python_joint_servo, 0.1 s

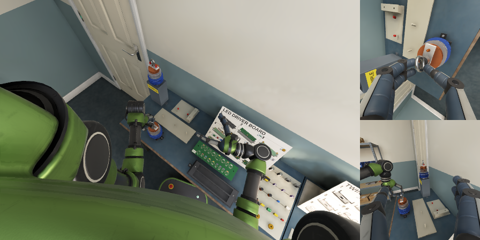R joints 4 -16 110 91 -102 4, 418 -12 397, 53 85 0, 85 -53 0, 126, tips 0 -75 146, 12 74 147, -12 74 147. L joints 22 -9 107 -7 -108 -35, 424 337 186, 47 -9 -88, -86 17 -47, 14, tips 0 15 145, 12 -15 146, -12 -15 146. Torso joints 839. Camera 93 22 1025, 43 15 -89, 33 -94 0
right.servo_j([0.065, -0.275, 1.921, 1.586, -1.775, 0.075])
right.gripper.move(0.126)
right.move_thumb(0.000, -0.075, 0.146)
right.move_index(0.012, 0.074, 0.147)
right.move_middle(-0.012, 0.074, 0.147)
left.servo_j([0.393, -0.155, 1.870, -0.119, -1.881, -0.611])
left.gripper.move(0.014)
left.move_thumb(0.000, 0.015, 0.145)
left.move_index(0.012, -0.015, 0.146)
left.move_middle(-0.012, -0.015, 0.146)
torso.move(0.839)

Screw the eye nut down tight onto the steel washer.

right.servo_j([0.065, -0.275, 1.922, 1.586, -1.775, 0.075])
left.servo_j([0.347, -0.196, 1.919, -0.035, -1.896, -0.186])
left.gripper.move(0.011)
left.move_index(0.012, -0.011, 0.145)
